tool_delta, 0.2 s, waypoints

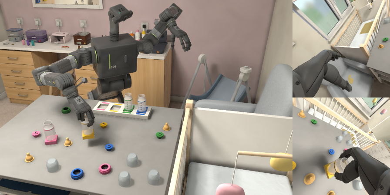R -308 712 1080, 1 100 -1, 77 -1 -64, 43, tips 15 17 124, 24 76 125, 6 75 125, -10 41 58, -21 40 53. L 191 502 1554, 11 98 -14, -61 17 77, 96, tips 15 12 123, 21 -106 124, 4 -106 125, -13 -107 122, -28 -104 102. Base. Camera 848, -1 47 88, 100 2 0

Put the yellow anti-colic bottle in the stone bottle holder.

R559477486501501475486t502526493i498485497m501487496r499501498l500500499 L500500501500501500500 B500500500
